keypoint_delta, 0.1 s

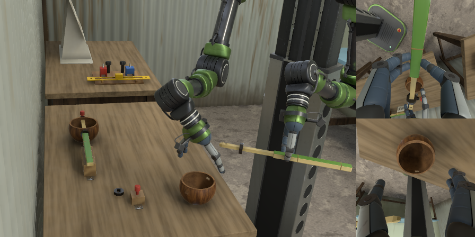R 116 649 1143, 22 94 27, -78 0 63, 126, tips 0 -75 145, 12 74 146, -12 74 147. L 360 588 1100, 0 100 0, -24 0 -97, 15, tips 0 17 144, 12 -16 146, -12 -16 146. Base. Camera 798, 3 41 91, 100 -7 0

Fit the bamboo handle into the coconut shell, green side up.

R496540502t500500500i500500500m500500500 L500500500503500513496500485t500472486i500527485m500528485 B500500500
